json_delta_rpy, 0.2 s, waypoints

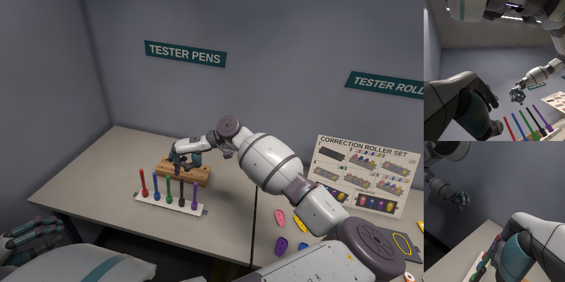R 579 -105 1047, -16 27 -95, -15 94 29, 0, tips 30 54 100, 26 59 153, 8 54 93. L 292 177 966, 78 -57 -26, -21 15 -97, 30, tips 22 -33 154, 30 -83 155, 6 -84 154. Base. Camera 74 -304 1598, 79 13 -60, 23 -97 8

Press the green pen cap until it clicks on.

{"right": {"position": {"x": 0.2, "y": 38.2, "z": -3.8}, "thumb": {"thumb_x": 0.1, "thumb_y": 1.2, "thumb_z": -0.3}, "index": {"index_x": 0.0, "index_y": 0.1, "index_z": -0.2}, "middle": {"middle_x": 0.7, "middle_y": -0.6, "middle_z": 0.5}}, "left": {"position": {"x": 0.7, "y": 0.3, "z": -0.6}, "grip": 0.26, "thumb": {"thumb_x": 0.1, "thumb_y": 0.0, "thumb_z": 0.0}, "index": {"index_x": 0.0, "index_y": -0.3, "index_z": -0.3}, "middle": {"middle_x": -0.5, "middle_y": 0.0, "middle_z": 0.0}}, "base": {"forward": 0.0, "left": -0.6, "turn_left": 0.0}}
